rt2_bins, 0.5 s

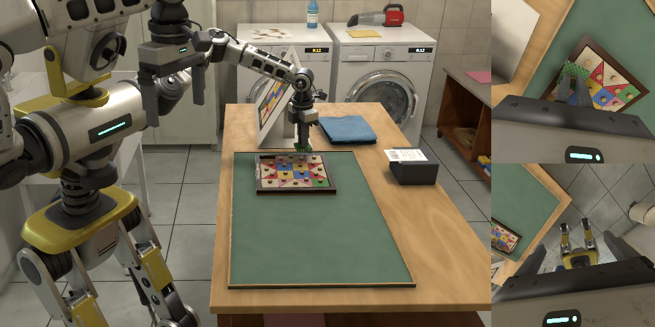R 340 -33 438, 0 0 -100, 0 -100 0, 110. L 256 631 86, 3 6 -100, 85 -53 0, 12. Base. Camera 876 -600 743, -50 72 -48, 83 56 -1

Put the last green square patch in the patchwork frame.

0 128 128 128 128 128 128 0 69 76 122 128 128 98 254 128 128 128
